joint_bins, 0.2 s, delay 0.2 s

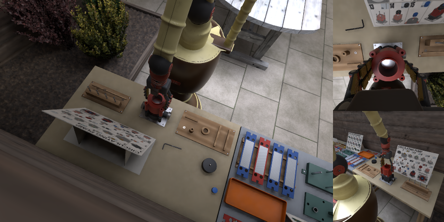R joints 3 -4 42 113 0 29 -3, 425 -24 946, 0 0 -100, 0 -100 0, 92. Torso joints 260. Base. Camera 827 124 1756, -41 -9 -91, -39 92 8

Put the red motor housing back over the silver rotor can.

128 129 129 128 128 126 128 162 128 128 128 128
